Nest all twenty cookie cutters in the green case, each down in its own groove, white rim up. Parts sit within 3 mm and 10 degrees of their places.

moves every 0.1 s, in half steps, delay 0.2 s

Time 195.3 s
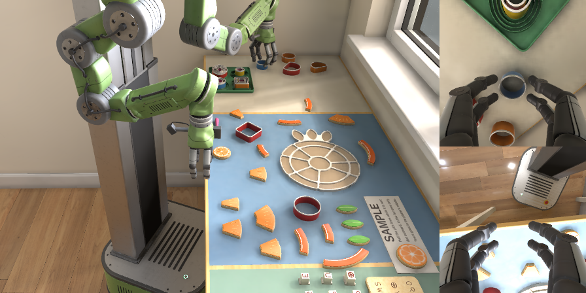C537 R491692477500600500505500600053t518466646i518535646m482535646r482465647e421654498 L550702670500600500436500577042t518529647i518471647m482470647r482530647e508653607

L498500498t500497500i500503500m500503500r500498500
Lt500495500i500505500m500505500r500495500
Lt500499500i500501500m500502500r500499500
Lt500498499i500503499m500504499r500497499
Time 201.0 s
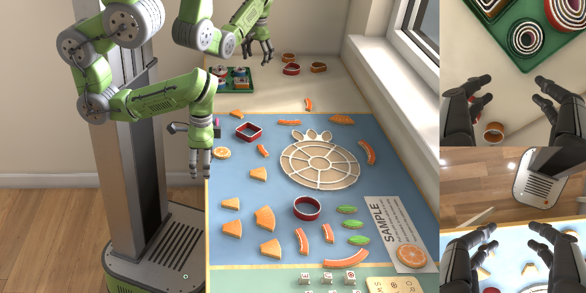C537 R491692477500600500505500600053t518466646i518535646m482535646r482465647e421654498 L548695665500600502419498558074t518545646i518455646m482456647r482544646e507652605

L592498564505464495500
L585498559505466495500
L573502550505464495500
L560506541505466495500
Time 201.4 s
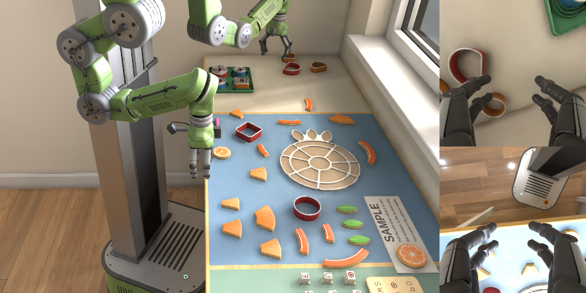C537 R491692477500600500505500600053t518466646i518535646m482535646r482465647e421654498 L568695679500600504406498535074t518545646i518455646m482456647r482544646e522647619

L542512530505472497500
L528514521503480497500
L514512509503488497500
L503508503
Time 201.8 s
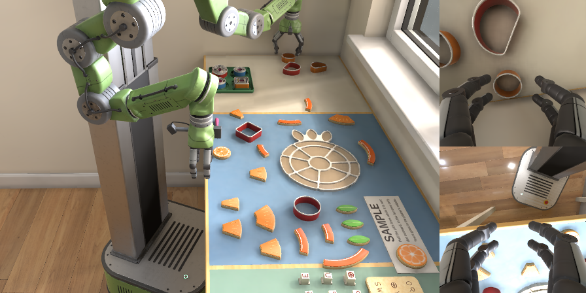C537 R491692477500600500505500600053t518466646i518535646m482535646r482465647e421654498 L579697687500600506401499513074t518545646i518455646m482456647r482544646e530643626

hold
L498500500
hold
hold
